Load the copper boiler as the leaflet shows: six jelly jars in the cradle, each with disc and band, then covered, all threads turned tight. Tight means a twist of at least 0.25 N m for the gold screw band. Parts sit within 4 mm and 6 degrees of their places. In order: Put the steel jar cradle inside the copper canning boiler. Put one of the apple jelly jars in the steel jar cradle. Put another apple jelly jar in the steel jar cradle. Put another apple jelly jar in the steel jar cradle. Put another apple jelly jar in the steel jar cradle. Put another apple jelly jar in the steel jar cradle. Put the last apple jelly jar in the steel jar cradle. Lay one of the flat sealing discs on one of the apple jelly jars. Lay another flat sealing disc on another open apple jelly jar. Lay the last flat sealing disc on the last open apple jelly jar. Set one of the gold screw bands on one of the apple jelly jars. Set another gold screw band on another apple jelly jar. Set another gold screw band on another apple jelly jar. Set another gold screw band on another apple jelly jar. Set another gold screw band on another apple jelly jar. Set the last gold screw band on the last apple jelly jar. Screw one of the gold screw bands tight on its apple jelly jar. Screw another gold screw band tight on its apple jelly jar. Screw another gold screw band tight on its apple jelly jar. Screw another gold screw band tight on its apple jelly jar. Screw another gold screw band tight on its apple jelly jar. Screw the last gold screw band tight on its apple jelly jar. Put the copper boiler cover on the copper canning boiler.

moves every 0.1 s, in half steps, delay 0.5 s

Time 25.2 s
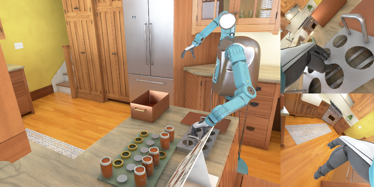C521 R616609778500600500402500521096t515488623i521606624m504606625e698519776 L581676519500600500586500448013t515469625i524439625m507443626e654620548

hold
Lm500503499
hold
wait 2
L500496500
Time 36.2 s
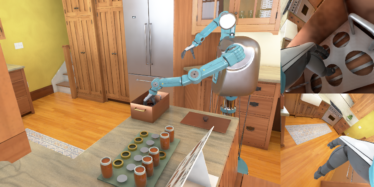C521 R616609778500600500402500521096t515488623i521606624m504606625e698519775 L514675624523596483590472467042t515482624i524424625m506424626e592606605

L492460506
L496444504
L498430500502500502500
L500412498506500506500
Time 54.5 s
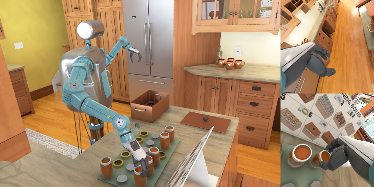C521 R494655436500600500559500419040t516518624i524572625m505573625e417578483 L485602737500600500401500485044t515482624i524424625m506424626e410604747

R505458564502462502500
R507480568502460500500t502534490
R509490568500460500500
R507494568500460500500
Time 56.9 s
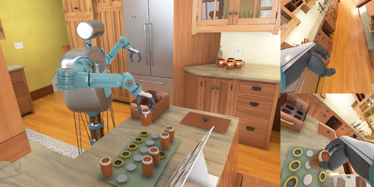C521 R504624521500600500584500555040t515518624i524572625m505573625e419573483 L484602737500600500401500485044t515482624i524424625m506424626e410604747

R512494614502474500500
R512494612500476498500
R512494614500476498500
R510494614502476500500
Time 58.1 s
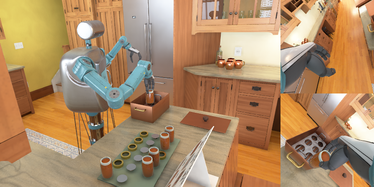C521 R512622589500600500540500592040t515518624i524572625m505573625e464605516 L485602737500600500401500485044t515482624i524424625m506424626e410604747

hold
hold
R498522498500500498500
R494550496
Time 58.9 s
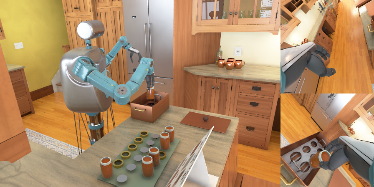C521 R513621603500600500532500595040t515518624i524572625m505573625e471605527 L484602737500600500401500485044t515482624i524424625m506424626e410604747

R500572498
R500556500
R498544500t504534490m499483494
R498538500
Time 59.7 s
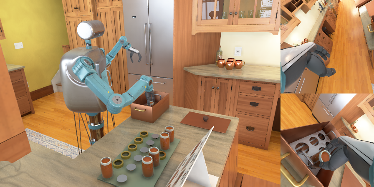C521 R512652601502600499532500595040t513518624i524572625m507573625e461617524 L485602737500600500401500485044t515482624i524424625m506424626e410604747

hold
R500500500t502518497i499492499m499491498
Rt499500500i500499500m500499500
Rt499499500i500501500m500501500
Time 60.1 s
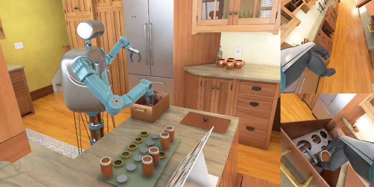C521 R512657601502600499532500595040t514518624i524572625m507573625e459619525 L484602737500600500401500485044t515482624i524424625m506424626e410604747

Rt499499500i500501500m500501500
Rt499499500i500502500m500502500
Rt499498500i500502500m500503500
Rt500493500i500508500m500508500
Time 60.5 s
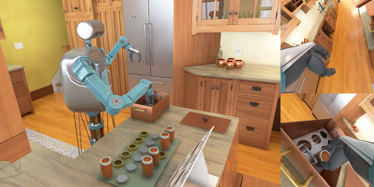C521 R512657601502600499532500595041t515518624i524572626m507574626e459619525 L484602737500600500401500485044t515482624i524424625m506424626e410604747

Rt501495500m500506500
Rt501498500
hold
R500488500
R500466500
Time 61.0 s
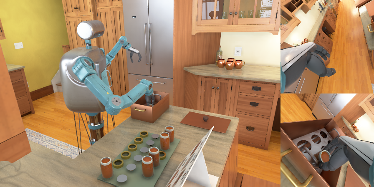C521 R512657601502600499532500595046t514514624i524575626m507576626e459619525 L484602737500600500401500485044t515482624i524424625m506424626e410604747

R508448510502504500500t501507500i500494500m500494500
R517438528506508498500t501512500i500489500m500488500
R529450553510514496500t500513500i500488500m500487500
R543474573514520494500t500511500i499487500m500487500
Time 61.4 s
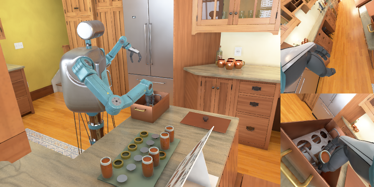C521 R512657601502600499532500595057t514510624i524582626m507582626e459619525 L484602737500600500401500485044t515482624i524424625m506424626e410604747

R550494585516524492500t500510500i499488500m500488500
R550500587518526492500t500510500i500493500m500493500
R548504585518524492500t500504499i500496499m500496499
R546510579516524492500t500504499
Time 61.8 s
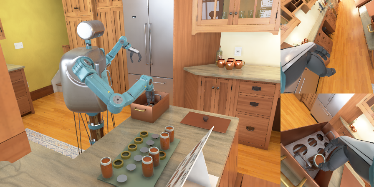C521 R513648604503600501535498594045t515516625i524576626m507577626e462617526 L484602737500600500401500485044t515482624i524424625m506424626e410604747

R539520565512520492500i500497499m499497499
R525534544508512494500t500500501i500500501m499500500
R514548524506506496500t500501500i500499500m500499500
R506554510t501507498i499497499m500497499
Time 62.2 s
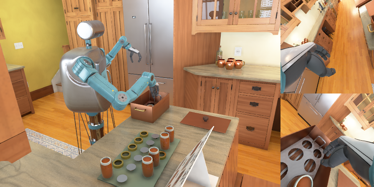C521 R523644621508599511549487586017t515529625i524562626m507562626e467619539 L484602737500600500401500485044t515482624i524424625m506424626e410604747

R502556502502502498500t500501500i500501500m500501500
R500556500i500501500
R498554500
R500546500
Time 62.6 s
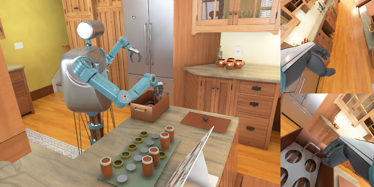C521 R532649635514597519560477577013t515532624i524560626m506560625e467622552 L484602737500600500401500485044t515482624i524424625m506424626e410604747

R500534500
R500516500
hold
hold
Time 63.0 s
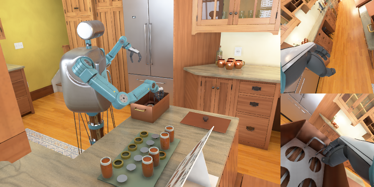C521 R532660636515597520560475576010t515535624i523560625m506560625e464625553 L484602737500600500401500485044t515482624i524424625m506424626e410604747

R500512500
R500524498
R500530498
R502526500
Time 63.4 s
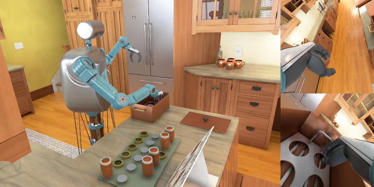C521 R532667636515597520560475576012t515534624i523560625m506561625e463627555 L484602737500600500401500485044t515482624i524424625m506424626e410604747

R504516502
R506506502
R506500502
R506500502
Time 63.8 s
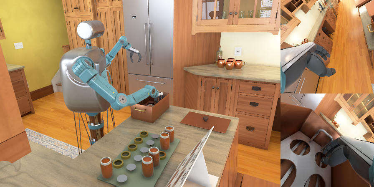C521 R532669636515597520560475576012t515534624i523560625m506561625e462627555 L484602737500600500401500485044t515482624i524424625m506424626e410604747

R506500502
hold
R502500502
hold
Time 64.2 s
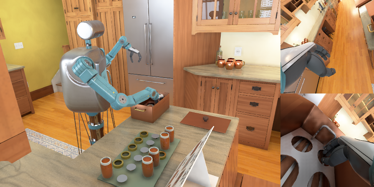C521 R533673636515597520560475576012t515534624i523560625m506561625e462627556 L484602737500600500401500485044t515482624i524424625m506424626e410604747

hold
hold
R502500500
hold
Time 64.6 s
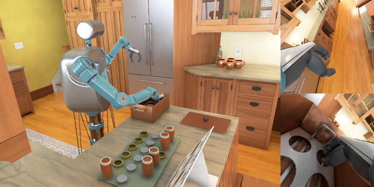C521 R534673636515597520560475576012t515534624i523560625m506561625e463627557 L484602737500600500401500485044t515482624i524424625m506424626e410604747

R504500502
R504502502
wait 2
R502500500i501501501
R504500500
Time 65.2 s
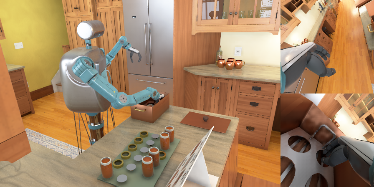C521 R534673636515597520560475576012t515534624i523560625m506561625e463627557 L484602737500600500401500485044t515482624i524424625m506424626e410604747

R506500502
Ri500502501m501500501
Ri500503501
R502502502i500504501
hold
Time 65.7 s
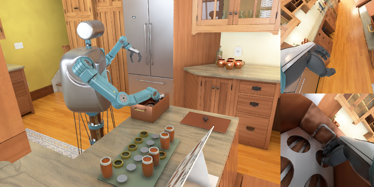C521 R535673637515597520560475576011t515533624i524559625m506560625e463626558 L484602737500600500401500485044t515482624i524424625m506424626e410604747

hold
Ri501504501
R498500498i501505501m500501500
R492496496
R486488496
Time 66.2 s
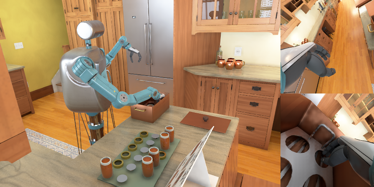C521 R536673637515597520560475576011t515533624i523558625m507560626e464626558 L484602737500600500401500485044t515482624i524424625m506424626e410604747

R486476496i500502500
R488460494i500498499
R488446494
R486428496i500497500
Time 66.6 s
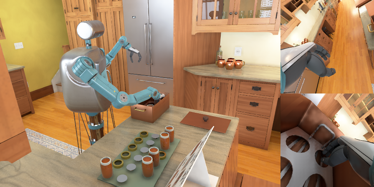C521 R536673637515597520560475576012t515533624i524561626m507560626e464626558 L484602737500600500401500485044t515482624i524424625m506424626e410604747

R488408496
R490404496
R494418498
R496422490t500495500i500505500m499505500
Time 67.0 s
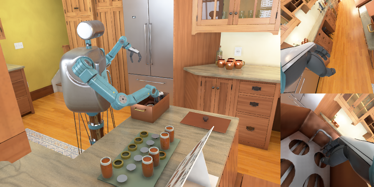C521 R533666635516597520560475576013t515533624i524562626m507560626e463627555 L484602737500600500401500485044t515482624i524424625m506424626e410604747

R490412476498500502500t500489500i500511500m499511500
R481412454t500485500i500516500m500515500
R471428431498500502500t500482500i500517500m500517500e505476438
R464450411496500502500t500485500i500515500m500514500
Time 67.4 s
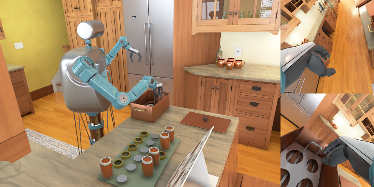C521 R530648635516597520560475576012t515533624i524560626m507561626e465624551 L484602737500600500401500485044t515482624i524424625m506424626e410604747

R460468399496500504500
R456480397
R456486395496500504500
R456486395496500504500
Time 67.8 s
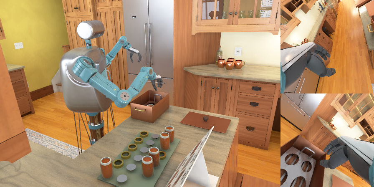C521 R526629626515597519561476576042t515519625i524576626m506576626e469618543 L484602737500600500401500485044t515482624i524424625m506424626e410604747

R456486395496498506500
R458486395
R458486393496500504500
R456490393496500504500
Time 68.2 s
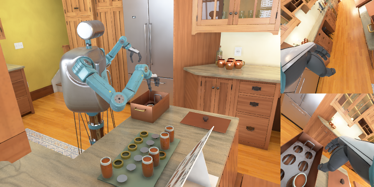C521 R517624605514598516561478576060t515509625i524585626m506584626e462616525 L484602737500600500401500486044t515482624i524424625m506424626e410604747

R456494393496500504500
R458496393496500504500
R458498393496500504500
R460502403498500504500e403414442
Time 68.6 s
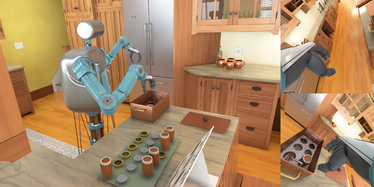C521 R509621585512598515561481577061t515509625i524585626m506584626e453612511 L484602737500600500401500486044t515482624i524424625m506424626e410604747

R467502423498500504500e423428462
R475502438e442472485
R477504440496500502500e448514499
R468510421e440554513
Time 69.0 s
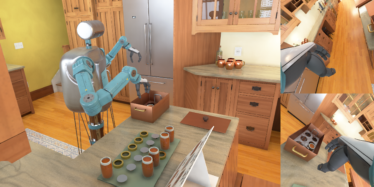C521 R500619563510599512562485577061t515509625i524585626m506584626e435602494 L484602737500600500401500486044t515482624i524424625m506424626e410604747

R460512403496500504500
R456518393496502504500
R456520393496502504500
R456524395496500504500
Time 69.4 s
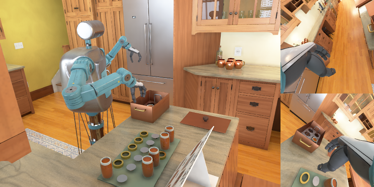C521 R493620547508599511562486577061t515509625i524585626m506584626e418589485 L484602737500600500401500485044t515482624i524424625m506424626e410604747

R456526395494500506500
R458530397
R458532397496500504500
R458536397496500504500
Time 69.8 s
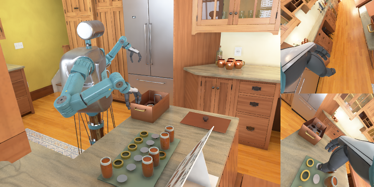C521 R485622528508599509562488577061t515509625i524585626m506584626e405601489 L484602737500600500401500485044t515482624i524424625m506424626e410604747

R458536399494500506500
R458538399e490488496
R458538399494502504500
R458538399494502504500
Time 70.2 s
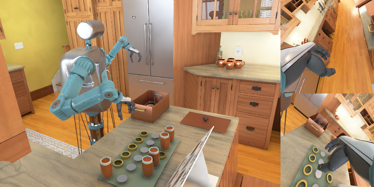C521 R475627506506600507562491578061t515509625i524585626m506584626e397608494 L484602737500600500401500485044t515482624i524424625m506424626e410604747

R458536399
R460536401496500504500
R462536407496500506500
R469530425
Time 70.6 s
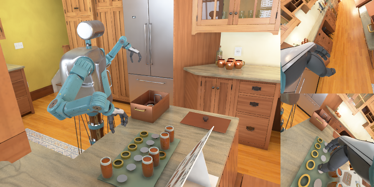C521 R465635482503600504563495578061t515509625i524585626m506584626e393607494 L484602737500600500401500485044t515482624i524424625m506424626e410604747

R477520448
R487512472496500502500
hold
hold
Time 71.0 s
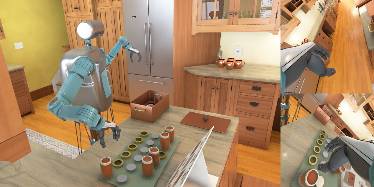C521 R458641464502600502563497578061t515509625i524585626m506584626e395604492 L484602737500600500401500485044t515482624i524424625m506424626e410604747

hold
hold
R502518498
R504536494500502500500
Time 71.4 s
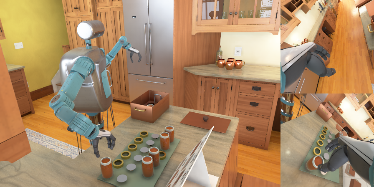C521 R453645455501600500562499578061t515509625i524585626m506584626e400599489 L484602737500600500401500485044t515482624i524424625m506424626e410604747

R504544494
R502544496
R500540498500500502500
R500534500
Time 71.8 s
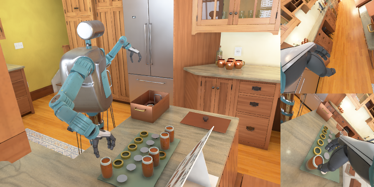C521 R453645455500600500563500578061t515509625i524585626m506584626e400600489 L484602737500600500401500485044t515482624i524424625m506424626e410604747

R500520500
hold
hold
Rt500504500i500499500m500497500
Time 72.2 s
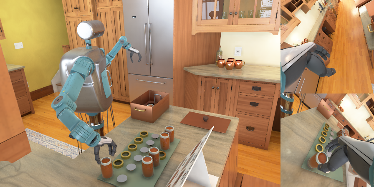C521 R454655454500600500563500577061t515509625i524585626m506584626e403602490 L484602737500600500401500485044t515482624i524424625m506424626e410604747

Rt500506500i500497500m500495500
Rm500495500
Rt500504500i500496500m500495500
Rt500504500i500496500m500494500
Ri500495500m500494500
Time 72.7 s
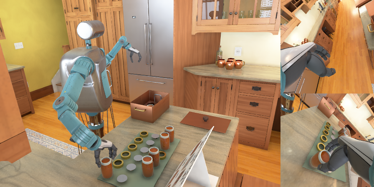C521 R454658454499600500563500577060t515510625i524585626m506584626e403602490 L484602737500600500401500485044t515482624i524424625m506424626e410604747

Rt500504500i500494500m500494500
Rt500499500i500494500m500499500
Ri500493499
Rt500501499i500498499m500498499
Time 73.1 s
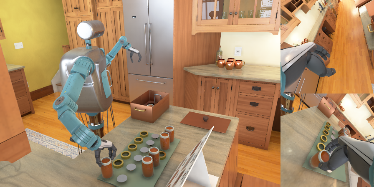C521 R454658454499600500563500577050t515515625i524581626m506578626e403602490 L484602737500600500401500485044t515482624i524424625m506424626e410604747

Rt501514498i499494499m500492498
Rt502528494i498489498m500487496
Rt503536490i498483496m500483494
Rt503534490
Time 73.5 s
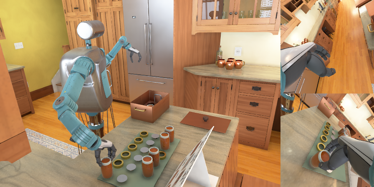C521 R454658454499600500563500577044t515515625i524575626m506575626e403602490 L484602737500600500401500485044t515482624i524424625m506424626e410604747

Rt503534490i498482496m499482494
hold
hold
hold
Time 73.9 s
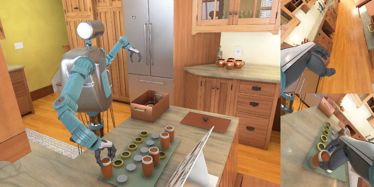C521 R454658453499600500563500577040t515518624i524573625m506573625e403602490 L484602737500600500401500485044t515482624i524424625m506424626e410604747

R502474502e490488496
R506452512500498500500e482484496
R521444542500490498500
R535450573500484500500
R544458591500480500500
R546466597502478500500
R546470599502476500500
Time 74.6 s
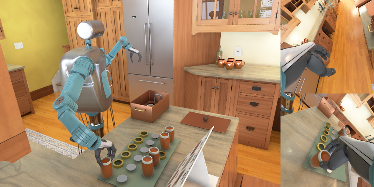C521 R454655454499600500563501577040t515518624i525572626m505572625e402601489 L485602737500600500401500485044t515482624i524424625m506424626e410604747

R548468599502478498500e512498496
R548468599502478498500
R546468599502478500500
R546468599502480500500
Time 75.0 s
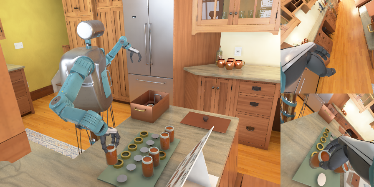C521 R460646466499600499555501583040t515518624i525572626m505572625e399602491 L484602737500600500401500485044t515482624i524424625m506424626e410604747

R544470601502482498500
R542472603502484498500
R540472605502488498500e540464485
R538474605502492500500
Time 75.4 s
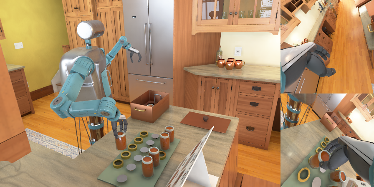C521 R471639489499600499539501592039t515518624i525572626m505572625e402602490 L484602737500600500401500485044t515482624i524424625m506424626e410604747

R534476607502494500500
R528478605e550470495
R524480602e554510509
R524482606504504498500
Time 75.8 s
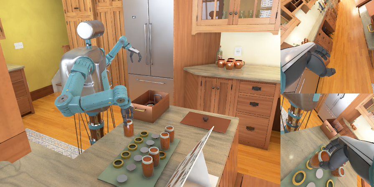C521 R479634507499600499528501596040t515518624i525572626m505572625e408599488 L484602737500600500401500485044t515482624i524424625m506424626e410603747

R524482610502508498500
R520484610502512498500
R516486612502514498500
R510488612502516498500
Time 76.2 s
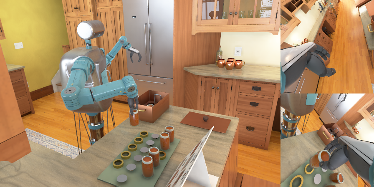C521 R486630529499600499523502597039t515518625i525572626m505572625e417590485 L485602737500600500401500485044t515482624i524424625m506424626e410604747

R508490612502518498500
R506492612502522500500
R504492612500522500500
R502494612500522498500
